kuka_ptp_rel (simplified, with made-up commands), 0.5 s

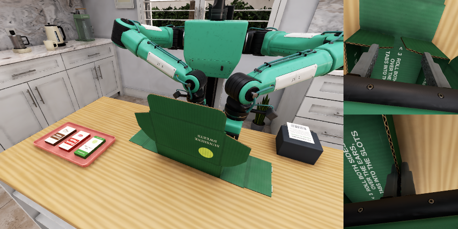R joints 100 14 -114 96 98 -60 -4, 554 34 52, 3 14 -99, -99 13 -1, 3. L joints 97 31 -106 86 97 -78 -44, 659 161 89, 0 0 -100, 99 -12 0, 69. Torso joints 555. Base. Camera 1108 124 471, -79 -29 -53, -35 94 0

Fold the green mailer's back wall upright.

R: PTP_REL {A1 -0.11, A2 -0.04, A3 0.02, A4 -0.27, A5 0.13, A6 -0.04, A7 -0.26}
R: GRIP(0.1)
L: PTP_REL {A1 -1.28, A2 0.16, A3 -0.32, A4 0.90, A5 -0.64, A6 0.56, A7 0.86}
L: GRIP(60.6)
